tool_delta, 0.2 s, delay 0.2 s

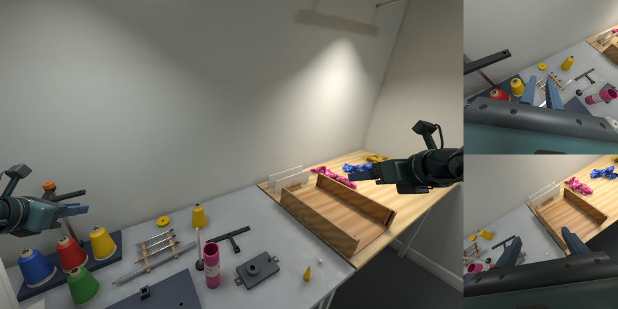R 358 243 397, -7 61 79, 100 0 8, 80. L -408 324 372, 17 58 80, 97 6 -25, 20. Base. Head -5 24. Camera 649, 0 41 91, 100 0 0

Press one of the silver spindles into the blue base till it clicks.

R494500504 L494501504 B500500500
